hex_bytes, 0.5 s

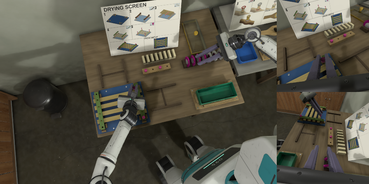R 311 946 416, -71 68 -16, -23 0 97, 30. L -30 1027 290, 7 68 73, 100 0 -10, 15. Base. Camera 1921, -1 97 25, 100 1 0

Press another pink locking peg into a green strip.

800800800800800800C4B49B4964569B4809668FF9800800800
